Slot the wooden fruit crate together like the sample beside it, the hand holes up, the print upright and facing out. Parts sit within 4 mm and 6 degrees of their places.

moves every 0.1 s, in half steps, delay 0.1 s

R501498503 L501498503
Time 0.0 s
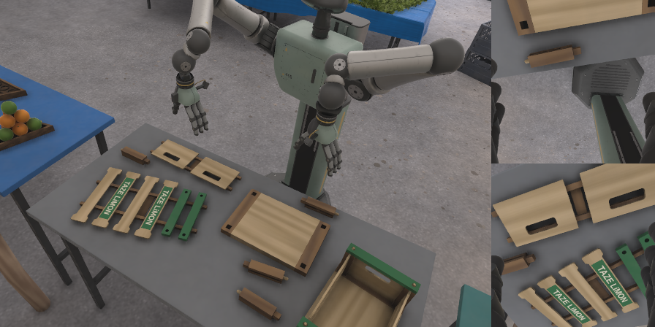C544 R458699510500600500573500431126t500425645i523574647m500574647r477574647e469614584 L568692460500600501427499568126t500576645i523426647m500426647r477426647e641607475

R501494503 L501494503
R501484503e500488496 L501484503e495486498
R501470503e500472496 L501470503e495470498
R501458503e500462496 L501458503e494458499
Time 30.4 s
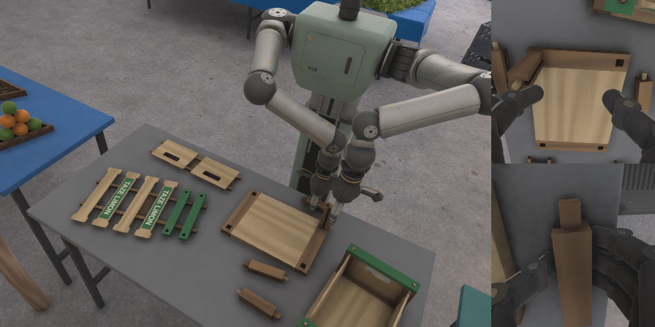C544 R579751461500600500545500589024t500479644i523521646m500521646r477521646e519643480 L580704415501600502447502415054t500537645i523397629m500465646r477397629e647604426

hold
hold
R498470504
R491442505499500497500
R462430511494500489500
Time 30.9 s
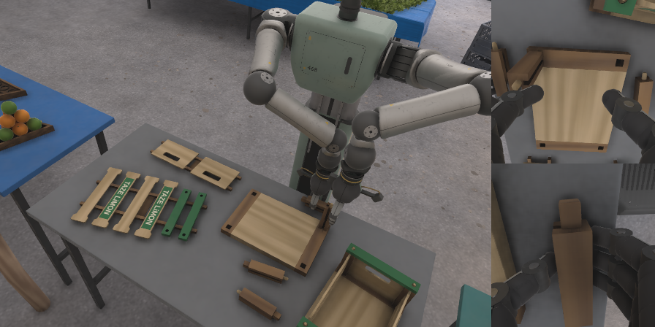C544 R579749462500600500545500589023t500480644i523521646m500521646r477521646e518642480 L580704415501600502447502415054t500537645i523397629m500465646r477397629e647604426

R429434521488502477500e365460542 L495498506500498500500
R403448526485502471500e332462571 L471490524502490501500
R396464530482502468500e327478600 L448482542503480503500
R398472531481502465500 L439478552504470506500
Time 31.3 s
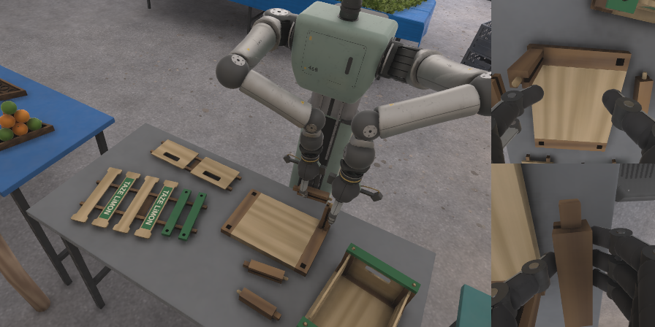C544 R567736464514599492546500589023t500480644i523521646m500521646r477521646e493633489 L578704417500600503450502413054t500537645i523397629m500465646r477397629e646604426

R406474528483502466500 L435476556506462507500
R407478526483502466500 L432476559507458508500
R405478525479502464500 L432474559509454509500e461500500
R403478526478502461500 L432474559509452509500
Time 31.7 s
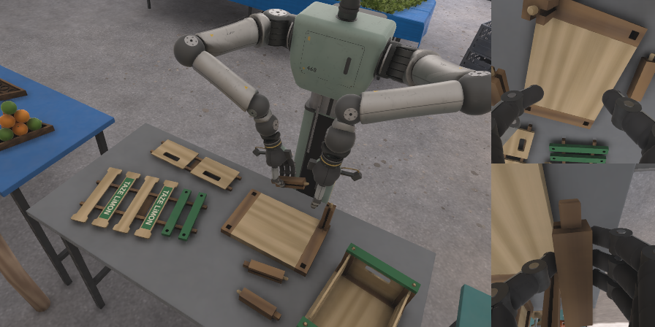C544 R545730470538590479547501588023t500480644i523521646m500521646r477521646e460634521 L563699429495600505475504403054t500537645i523397629m500465646r477397629e638604425

R394476526479502460500 L426474561511448509500
R384476529478500457500e475510667 L423474564516442509500
R381474530476500456500e492504635 L420472565518438508500
R386476528478502461500 L419472567519438506500
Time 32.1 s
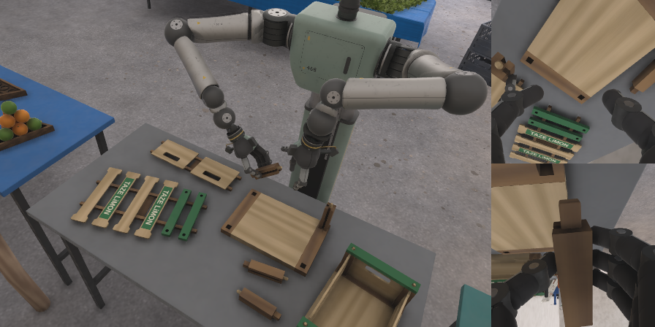C544 R523725475562570465548500588023t500480644i523521646m500521646r477521646e448638560 L547694442485598510514512402054t500537645i523397629m500465646r477397629e630605425

R402478523482502468500 L418472568521438507500
R416480521486500474500 L416470569524438506500e444514508
R433482518491500481500 L416470569524442506500e437512513
R448484514493500486500 L416472569523446504500e433512516
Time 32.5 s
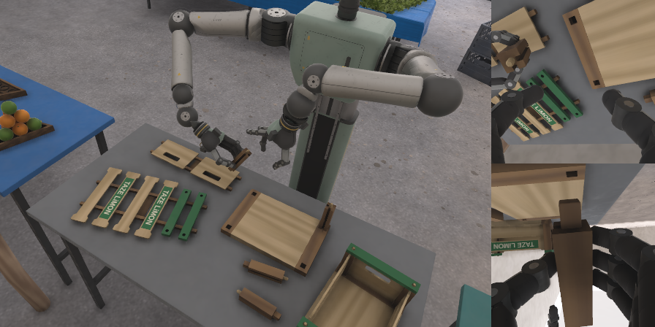C544 R500719480577547456549501587023t500480644i523521646m500521646r477521646e448639577 L528688457475596515555527421054t500537645i523397629m500465646r477397629e618608426

R467490509495500491500 L424480566521454503500e434514519
R487496505 L432488557516466503500
L447504544512476503500
L468522527505488502500
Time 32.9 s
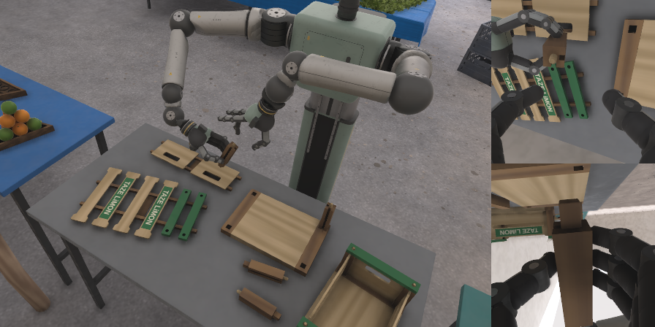C544 R492717482580539455549500587023t500480644i523521646m500521646r477521646e449639580 L510684471468593519578537449054t500537645i523397629m500465646r477397629e603610431

L485528513
hold
Rt500524490m500484495 L502502501
L504498502
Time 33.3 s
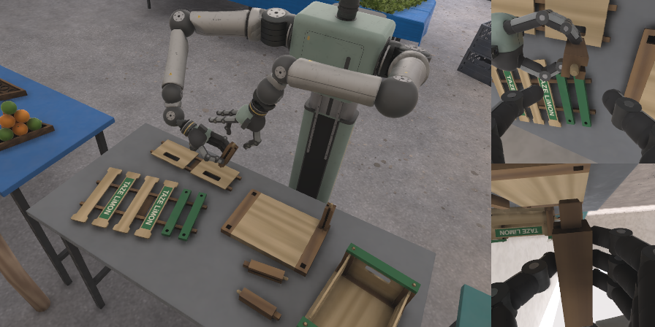C544 R492717482580539455549500587023t500480644i523521646m500521646r477521646e449639580 L505688475466592519580539454054t500537645i523397629m500465646r477397629e598614432

hold
hold
hold
R504498500 L507498499
hold
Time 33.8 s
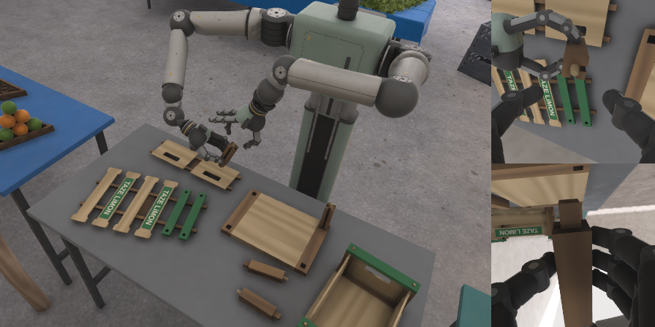C544 R492717482580539455549500587023t500480644i523521646m500521646r477520646e449639580 L505688475466592519580539454054t500537645i523397629m500465646r477397629e598614432

R504496500
hold
L502498501500498500500
L502500501t500499500m500501500
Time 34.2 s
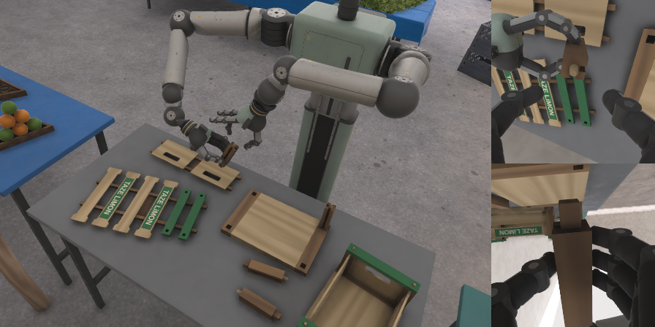C544 R492717482580539455549500587023t500480644i523521646m500521646r477520646e449639579 L505688475466592519580539454054t500537645i523397629m500465646r477397629e599614432

L499522513500504500500t500496500m500504500
L491548525498510499500t500492500m500508500
L487560525498510499500t500490500m500510500
L485560519498508499500t500488500m500511500
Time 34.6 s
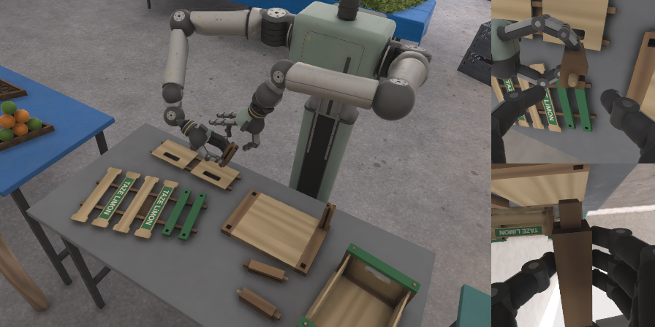C544 R492717482580539455549500587023t500480644i523521646m500521646r477520646e449639579 L504693477467592520579539452047t500534645i523397629m500468646r477397629e596617433

L487550514497504501500t500488500m500511500e475522513
R504498500 L489540510t500498500m500502500
L495522506t500491497i500502502m500514495r500502502
Lt500482492i500505504m500529486r500505504
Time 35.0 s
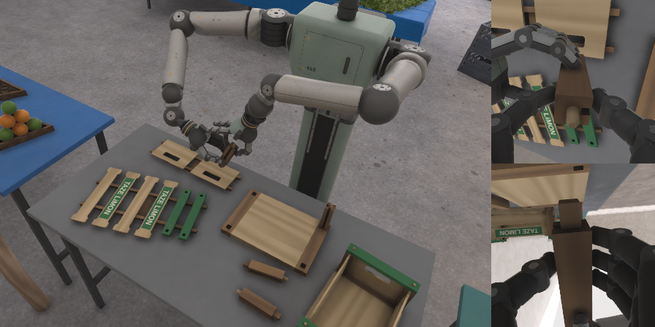C544 R492717482580539455549500587023t500479644i523521646m500521646r477520646e449639580 L500705480468593520577538448027t500523645i523397629m500478647r477397629e591622435

L504500500500500500500t500474488i500507506m500539479r500508506
Li500506505m500537480r500506505
Lt500474488i500506505m500538480r500506505
Li500507505r500507505
